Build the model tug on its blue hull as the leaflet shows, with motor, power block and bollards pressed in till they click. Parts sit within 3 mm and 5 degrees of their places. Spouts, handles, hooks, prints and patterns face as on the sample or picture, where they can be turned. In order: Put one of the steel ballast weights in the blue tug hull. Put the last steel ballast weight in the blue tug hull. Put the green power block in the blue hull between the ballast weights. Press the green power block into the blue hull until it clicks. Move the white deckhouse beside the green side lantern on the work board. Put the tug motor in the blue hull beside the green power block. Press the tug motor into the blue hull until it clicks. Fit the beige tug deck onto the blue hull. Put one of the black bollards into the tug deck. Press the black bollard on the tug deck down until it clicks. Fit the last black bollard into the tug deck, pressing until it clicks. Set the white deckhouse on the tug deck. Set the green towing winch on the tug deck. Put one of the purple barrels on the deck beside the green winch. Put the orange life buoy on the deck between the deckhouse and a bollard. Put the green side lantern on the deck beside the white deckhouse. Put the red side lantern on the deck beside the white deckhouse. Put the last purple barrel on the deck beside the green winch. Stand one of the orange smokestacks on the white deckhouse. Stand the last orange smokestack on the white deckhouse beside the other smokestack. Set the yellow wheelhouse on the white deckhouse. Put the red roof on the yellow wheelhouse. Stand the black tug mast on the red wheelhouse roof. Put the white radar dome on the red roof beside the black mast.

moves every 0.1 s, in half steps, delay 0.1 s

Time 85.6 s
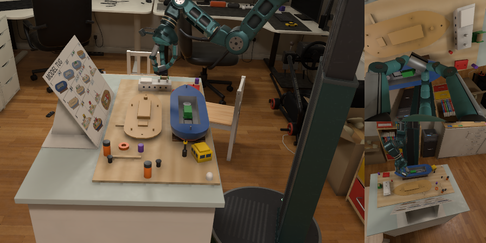C530 R490632577500600502561499579029t500454653i509505653m491505653e557599571

R565546403498432498500
R567546404500434498500
R564542409500442498500
R558540419498452498500
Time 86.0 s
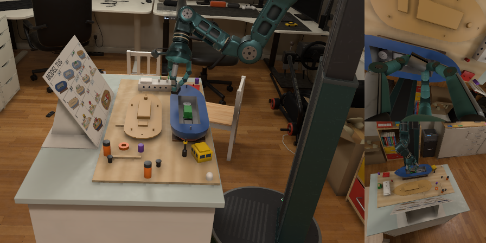C530 R504641558500600502519498598029t500454653i509505653m491505653e567605563

R548538434498468500500
R537534451498484500500
R523526470500494500500
R511520485
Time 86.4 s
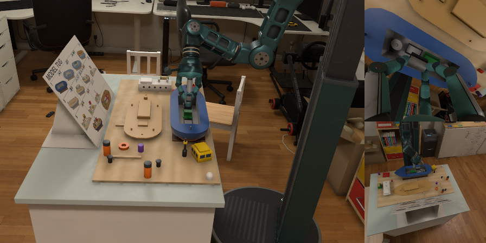C530 R513649545500600502499498600029t500454653i509505653m491505653e576608558

R505512494
R500504498498500500500
hold
hold
